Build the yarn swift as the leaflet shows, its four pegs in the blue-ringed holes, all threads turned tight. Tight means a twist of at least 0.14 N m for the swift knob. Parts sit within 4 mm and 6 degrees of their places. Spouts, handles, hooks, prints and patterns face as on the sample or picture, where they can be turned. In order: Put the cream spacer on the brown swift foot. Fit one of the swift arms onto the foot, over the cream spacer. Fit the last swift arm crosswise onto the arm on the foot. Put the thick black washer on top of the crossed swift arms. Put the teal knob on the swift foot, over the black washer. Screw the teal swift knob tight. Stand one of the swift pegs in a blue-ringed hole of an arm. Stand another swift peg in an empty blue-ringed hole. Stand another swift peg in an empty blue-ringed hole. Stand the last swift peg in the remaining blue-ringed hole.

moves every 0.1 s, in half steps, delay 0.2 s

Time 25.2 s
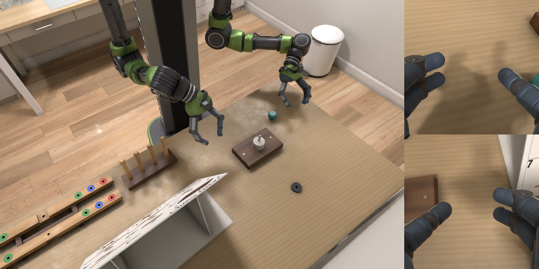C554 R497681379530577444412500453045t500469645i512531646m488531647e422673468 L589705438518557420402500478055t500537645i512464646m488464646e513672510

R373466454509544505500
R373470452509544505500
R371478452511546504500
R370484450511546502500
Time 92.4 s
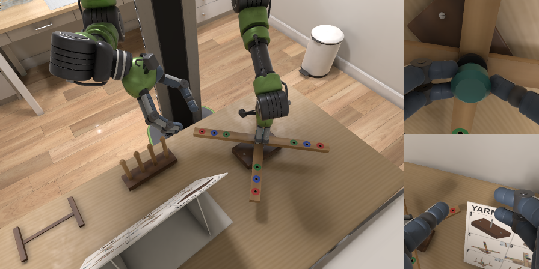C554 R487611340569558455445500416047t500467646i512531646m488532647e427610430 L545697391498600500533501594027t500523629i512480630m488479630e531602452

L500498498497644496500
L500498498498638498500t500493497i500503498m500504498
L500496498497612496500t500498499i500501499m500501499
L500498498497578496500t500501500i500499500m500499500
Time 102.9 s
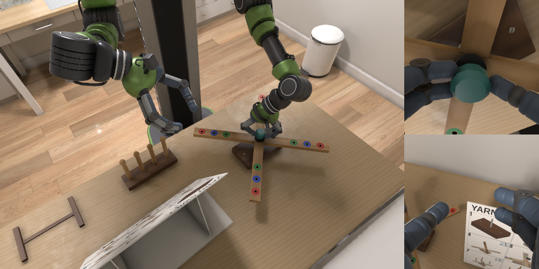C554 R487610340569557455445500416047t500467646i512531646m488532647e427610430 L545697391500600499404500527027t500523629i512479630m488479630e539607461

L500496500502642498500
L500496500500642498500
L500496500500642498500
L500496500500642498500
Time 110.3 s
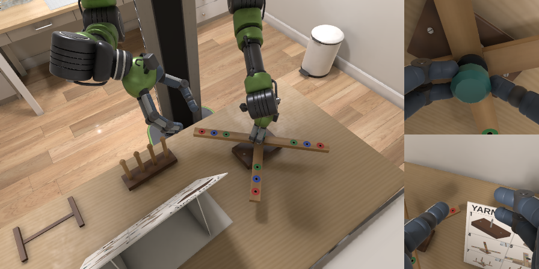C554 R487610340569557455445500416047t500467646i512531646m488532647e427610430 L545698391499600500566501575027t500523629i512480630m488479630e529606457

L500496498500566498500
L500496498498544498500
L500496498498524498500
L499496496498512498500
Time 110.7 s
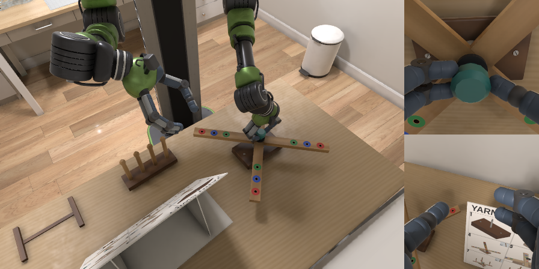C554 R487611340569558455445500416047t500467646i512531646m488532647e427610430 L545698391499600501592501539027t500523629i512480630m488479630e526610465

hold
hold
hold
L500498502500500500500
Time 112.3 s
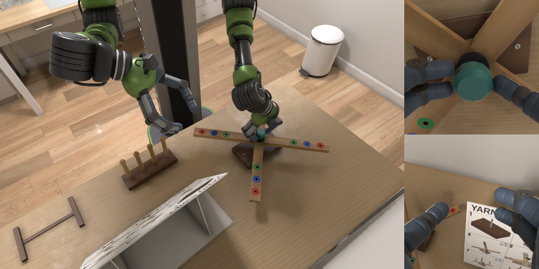C554 R486611340569558455445500416047t500467646i512531646m488532647e427610430 L545698390500600500594500535038t500529629i512474631m488474630e526611465

L500496502500404500500
L500498502500384500500
L500498502502376502500
L501496504502374502500
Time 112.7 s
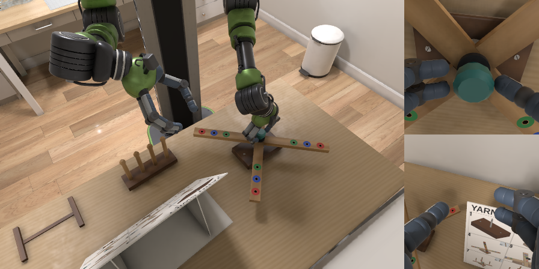C554 R486610340569557455445500416047t500467646i512531646m488532647e427610430 L545698390500600499578501562041t500530629i512471631m488472630e527607459

L503496504502372502500t500496500i500504500m500504501
L503496506502372500500t500490500i500510500
L501496504502376500500t500499500i500505500m500505500
L501494504500400500500t500502500i500505500m500505500
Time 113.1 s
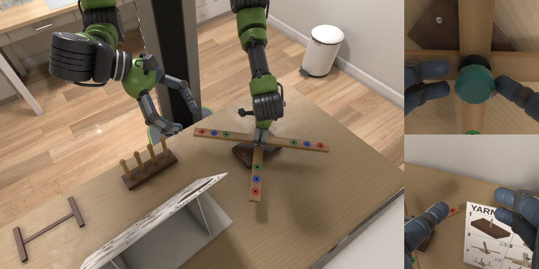C554 R487611340569558455445500416047t500467646i512531646m488532647e427611430 L545698390499600500508500600038t500528630i512473631m488474631e534599447

L500496502500430502500t500503499i500504500m500505500
L501498504500462502500t500496499i500501500m500500499
Lt500493498i500502499m500501499
Lt500490497i500504498m500503498
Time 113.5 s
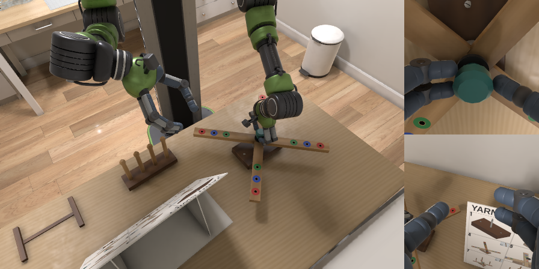C554 R487611340569558455445500416047t500467646i512531646m488532647e427611430 L545698391500600500457500590033t500529630i512479631m488479631e537599449

Lm500504498
Lt500492497i500505498m500505498
Lt500492496i500505497
L500496502500506500500t500489494i500508496m500507497
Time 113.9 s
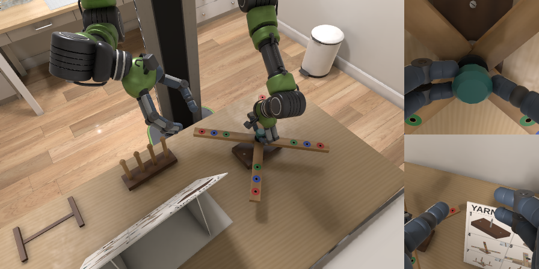C554 R486610340569557455445500416047t500467646i512531646m488532647e427611430 L545698391499600500450499587028t500525629i512480630m488479630e538599449

L500496502500520500500m500508497
L500496502500536498500t500488494i500509496
L500496500498552500500m500509497
L500496500498560500500m500508497
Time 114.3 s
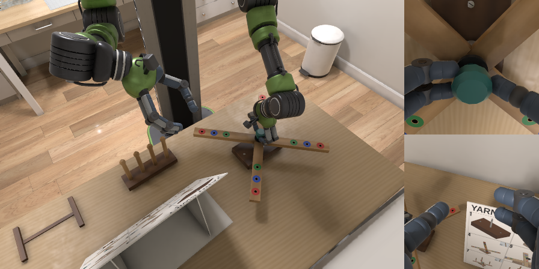C554 R487611340569558455445500416047t500467646i512531646m488532647e427611430 L545698391499600500458499591027t500524629i512480630m488479630e537599448

L500496502500566500500
L500496502500568500500
L500496502500568498500
L500496500500568500500
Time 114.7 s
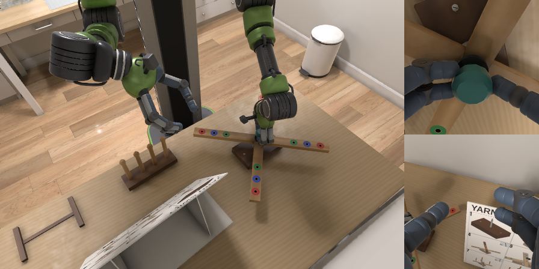C554 R486610340569557455445500416047t500467646i512531646m488532647e427611430 L545698391499600500493500600027t500524629i512481630m488480630e535598447

L500496500500566498500
L500496500500568500500
L502496500498568500500
L502496500500560500500
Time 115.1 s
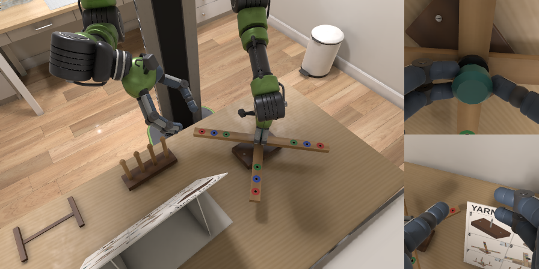C554 R487610340569557455445500416047t500467646i512531646m488532647e427610430 L545698391499600500530500595027t500524629i512481630m488480630e531601450

L500498502500498500500
hold
hold
hold
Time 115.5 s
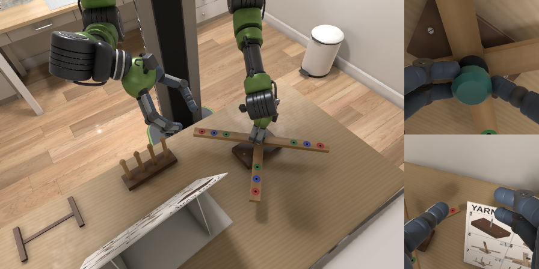C554 R486610340569557455445500416047t500467646i512531646m488532647e427610430 L545698391499600500541500591027t500524629i512482630m488479630e530602451

hold
L502498502500516500500
L502498502500532500500
L502498502500542500500
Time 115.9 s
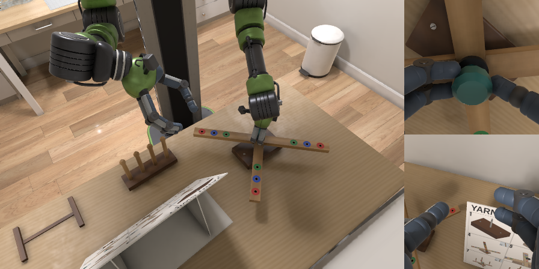C554 R486610340569557455445500416047t500467646i512531646m488532647e427610430 L545698391499600500540500592027t500524629i512482629m488479630e530602451

L502498502500540500500t500491496i500505498m500507498
L502498500498532500500t500497499i500502499m500502499
L502498500498522500500t500501500i500499500m500499500
L502498500500514500500t500502500i500498500m500498500
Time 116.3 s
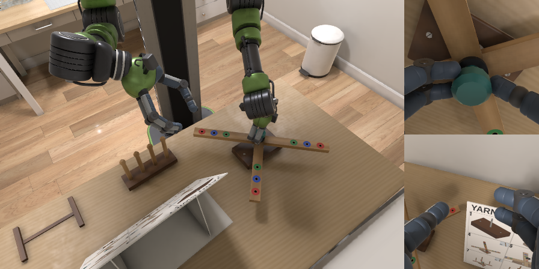C554 R486610340569557455445500416047t500467646i512531646m488532647e427610430 L545698391499600500559500581027t500524629i512482629m488479630e529604455

L502498500t500503500i500497500m500497500
Lt500504500i500496500m500496500
Lt500507500i500489500m500493500
Lt500504500
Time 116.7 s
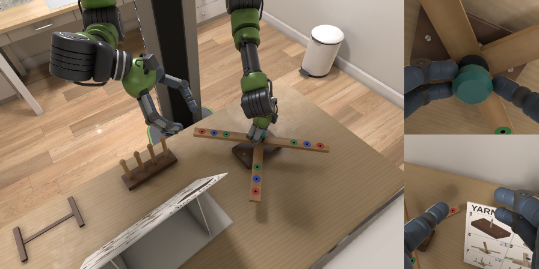C554 R487611340569558455445500416047t500467646i512531646m488532647e427610430 L545698391499600501564500577034t500528629i512478630m488476630e529605455

Lt500501500i500494500
Li500498500m500498500
Li500500501
L501498504
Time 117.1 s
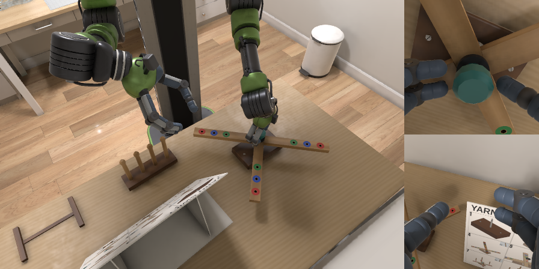C554 R487611340569558455445500416047t500467646i512531646m488532647e427611430 L545698391499600501564500577045t500531629i512470631m488470630e529605455

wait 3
L499478504
L498458502500498500500
L491444495500488502500
L482446487503476506500
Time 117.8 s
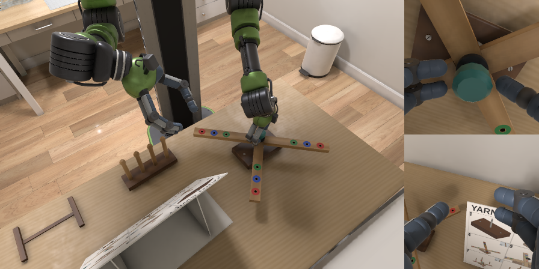C554 R487611340569558455445500416047t500467646i512531646m488532647e427611430 L545695391499600501563500577045t500531629i512470631m488470630e528606457

L474458478506464509500
L469472473506458511500
L468484475506454513500
L468490477506454513500
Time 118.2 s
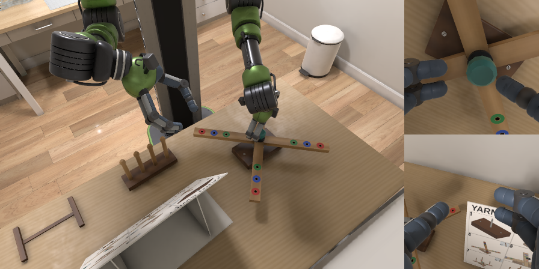C554 R486610340569557455445500416047t500467646i512531646m488532647e427610430 L541688388495600502549501587045t500531629i512470631m488470630e529603453

L469490483505454515500
L469492485505454515500
L470492489503454518500
L472492488503454518500
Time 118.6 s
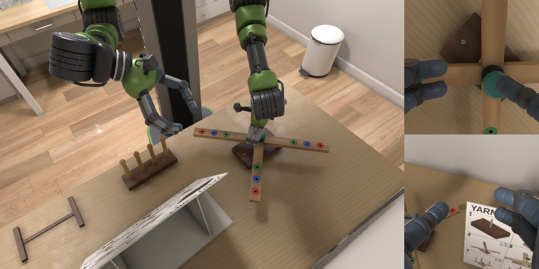C554 R487611340569558455445500416047t500467646i512531646m488532647e427611430 L535687384486599503524500597045t500531629i512470631m488470630e531597445

L474494492501454518500
L475494494499454518500
L477496496499456518500
L479494497497456519500
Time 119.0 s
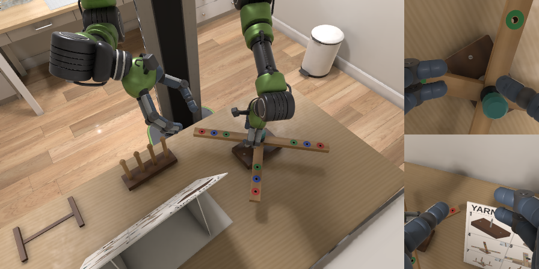C554 R486611340569558455445500416047t500467646i512531646m488532647e427611430 L530686381476597499497500600045t500531629i512470631m488470630e534594442

L483492497495456519500
L486490498495454517500
L488490502493454517500
L490488502493454517500
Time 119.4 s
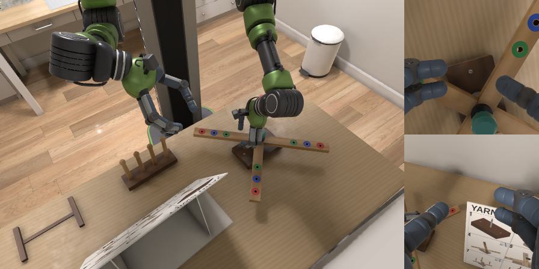C554 R487611340569557455445500416047t500467646i512531646m488532647e427611430 L527685380468594490471501596045t500531629i512470631m488470630e536599448

L494486503491456518500
L499482504491456518500
L503480508488456516500
L506476511488456516500
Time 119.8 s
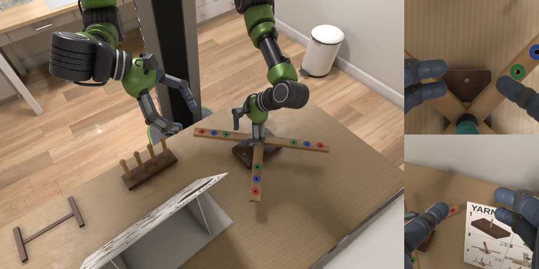C554 R487611340569557455445500416047t500467646i512531646m488532647e427611430 L526683380463590477447501585045t500531629i512470631m488470630e536606458

L510470515486456514500
L515464520484456515500
L521458529482456515500
L527452540480458515500
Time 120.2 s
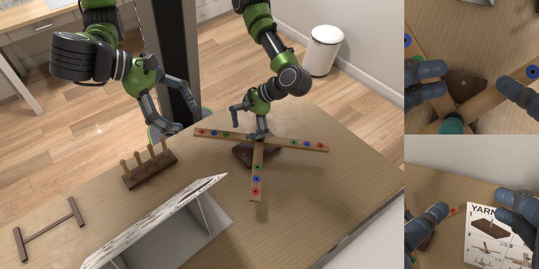C554 R487611340569557455445500416047t500467646i512531646m488532647e427610430 L527678381464585461427501568045t500531629i512470631m488470630e535613472

L531444554478460516500
L538436569474462514500
L540430587472464515500
L543428602472470513500
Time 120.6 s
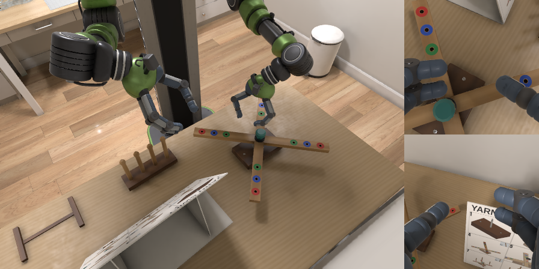C554 R487611340569557455445500416047t500467646i512531646m488532647e427610430 L533669388468576443413500549045t500531629i512470631m488470630e532619491

L540432611472478513500
L536440610473484510500
L527452591479490507500
L519466568485494505500
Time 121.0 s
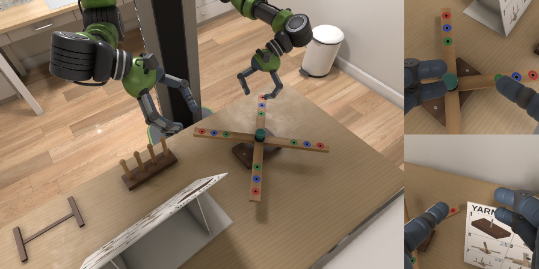C554 R487610340569557455445500416047t500467646i512531646m488532647e427610430 L539659403473565429407500536045t500531629i512470631m488470630e525620507

L510480539
hold
L501498506498500500500
hold
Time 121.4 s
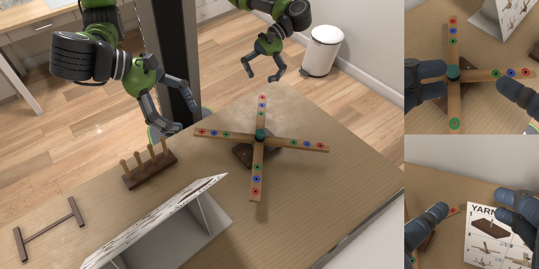C554 R487611340569557455445500416047t500467646i512531646m488532647e427610430 L543653414474557423405500532045t500531629i512470631m488470630e517620516

hold
hold
R499502504 L500502502
R498512502e500512498 L500512502e502514498
R500526502e500528498 L500526502e502528498
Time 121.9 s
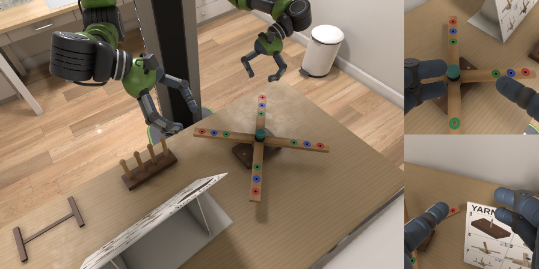C554 R487611340569557455445500416047t500467646i512531646m488532647e427610430 L543653414474557422405500532045t500531629i512470631m488470630e517620516

R500542502e500542498 L500542502e502544498
R500556502e500550500 L500556502e502550498
R498562502e500554502 L498564502e502552498
R498560502e500554500 L498560502e502554500
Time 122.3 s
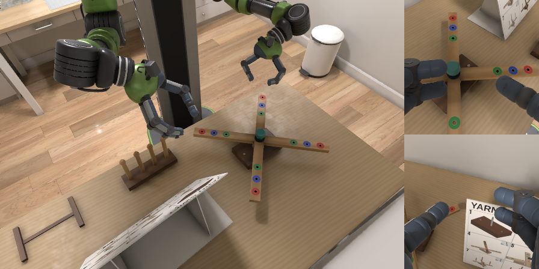C554 R487617340569558455445500416047t500467646i512531646m488532647e427616430 L543659414474557422405500532045t500531629i512470631m488470630e517625516

R498554502e500554498 L498554502e502554500
R498550502e500554498 L500552502e502554498
R500550502e502552498 L500552502e502554498
R500550502e502552498 L500552502e502554498
